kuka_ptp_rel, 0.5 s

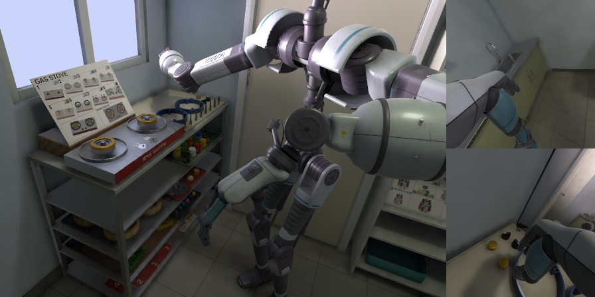R joints 61 37 93 60 -91 -102 113, 139 -947 96, -11 -9 -99, -85 53 4, 40, tips 22 28 153, 30 88 155, 6 89 155. L joints 69 92 -64 131 61 -58 48, 520 422 292, 0 0 -100, -100 0 0, 119, tips 22 14 152, 30 -130 154, 6 -130 154. Torso joints 552. Base. Camera 776 829 755, -40 -77 -50, -90 42 7

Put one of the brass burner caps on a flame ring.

R: PTP_REL {A1 -2.46, A2 5.09, A3 3.45, A4 -9.00, A5 1.46, A6 -0.03, A7 6.88}
L: PTP_REL {A1 0.05, A2 0.02, A3 0.04, A4 0.08, A5 0.00, A6 -0.06, A7 0.04}
